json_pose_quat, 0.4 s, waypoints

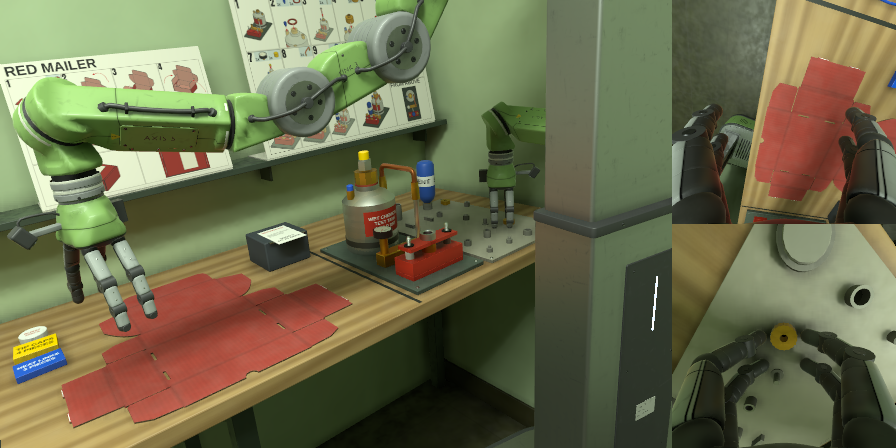R 334 -145 15, 0 0 -100, -78 63 0, 36, tips 18 -26 147, 18 26 147, -18 26 147, -18 -25 147. L 73 763 179, 0 0 -100, 92 40 0, 126, tips 18 74 147, 18 -74 147, -18 -74 147, -18 74 147. Base. Camera -633 701 458, 88 -35 -31, -41 -91 -12
{"right": {"position": [0.334, -0.145, 0.015], "rotation": [0.002, -0.431, 0.902, 0.001], "gripper": 0.036, "thumb": [0.018, -0.026, 0.147], "index": [0.018, 0.026, 0.147], "middle": [-0.018, 0.026, 0.147], "ring": [-0.018, -0.025, 0.147]}, "left": {"position": [0.073, 0.763, 0.179], "rotation": [0.000, 0.549, 0.836, -0.001], "gripper": 0.126, "thumb": [0.018, 0.074, 0.147], "index": [0.018, -0.074, 0.147], "middle": [-0.018, -0.074, 0.147], "ring": [-0.018, 0.074, 0.147]}, "base": [0.000, 0.000, 0.000]}

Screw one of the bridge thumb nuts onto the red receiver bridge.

{"right": {"position": [0.334, -0.145, 0.014], "rotation": [0.002, -0.435, 0.900, 0.000], "gripper": 0.009, "thumb": [0.018, -0.014, 0.144], "index": [0.018, 0.010, 0.143], "middle": [-0.018, 0.011, 0.143], "ring": [-0.018, -0.011, 0.143]}}
